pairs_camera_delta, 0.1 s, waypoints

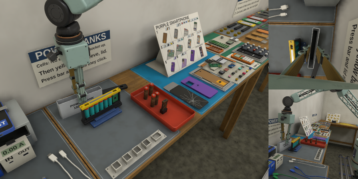R -225 22 808, -3 79 61, -57 -51 64, 28. Camera 597, 3 -79 -61

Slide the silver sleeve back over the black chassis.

position x=+22 y=-57 z=-57 rotation rx=+0.2 ry=+0.1 rz=-0.2 grip=-2
